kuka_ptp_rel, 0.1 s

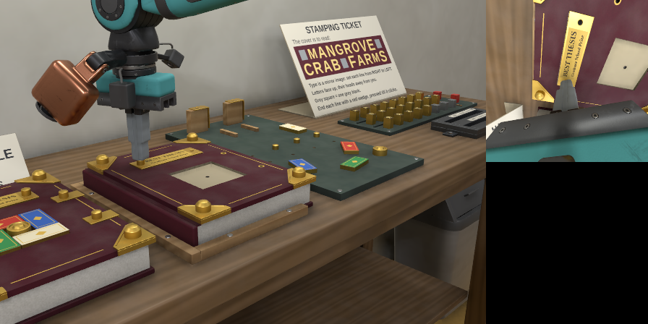R joints -20 16 87 0 76 -93, 768 263 57, 0 0 -100, -92 -39 0, 0. Base. Camera 78 704 315, 68 -65 -32, -69 -72 -1

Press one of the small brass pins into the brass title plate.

PTP_REL {A1 -0.01, A2 -0.06, A3 0.04, A4 -0.01, A5 -0.01, A6 0.01}
